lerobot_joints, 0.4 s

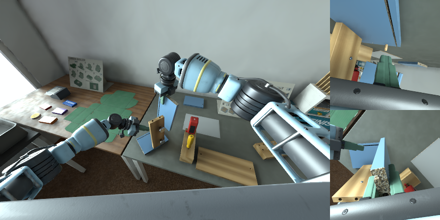R joints 98 9 -80 65 81 -88 15, 578 -24 1044, 10 11 -99, 64 -77 -2, 16. L joints 62 30 -67 66 112 -47 105, 548 87 839, 14 -80 -58, 98 18 -1, 0. Torso joints 496. Base. Head -3 45. Camera 124 -4 1424, 71 -4 -70, -5 -100 0
{"right_j1.pos": 98.4, "right_j2.pos": 9.4, "right_j3.pos": -79.8, "right_j4.pos": 64.5, "right_j5.pos": 81.0, "right_j6.pos": -88.5, "right_j7.pos": 14.6, "right_grip.pos": 14, "left_j1.pos": 61.8, "left_j2.pos": 29.8, "left_j3.pos": -67.3, "left_j4.pos": 66.0, "left_j5.pos": 112.1, "left_j6.pos": -47.3, "left_j7.pos": 105.3, "left_grip.pos": 0, "t1.pos": 496.1, "forward.pos": 0.0, "left.pos": 0.0, "turn_left.pos": 0.0, "pan.pos": -3.0, "tilt.pos": 44.6}

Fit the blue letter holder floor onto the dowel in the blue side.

{"right_j1.pos": 98.3, "right_j2.pos": -1.2, "right_j3.pos": -82.4, "right_j4.pos": 50.3, "right_j5.pos": 81.0, "right_j6.pos": -92.9, "right_j7.pos": 19.0, "right_grip.pos": 0, "left_j1.pos": 61.8, "left_j2.pos": 29.8, "left_j3.pos": -67.3, "left_j4.pos": 66.1, "left_j5.pos": 112.1, "left_j6.pos": -47.3, "left_j7.pos": 105.3, "left_grip.pos": 0, "t1.pos": 496.3, "forward.pos": -0.1, "left.pos": -0.1, "turn_left.pos": 0.0, "pan.pos": -3.0, "tilt.pos": 44.6}
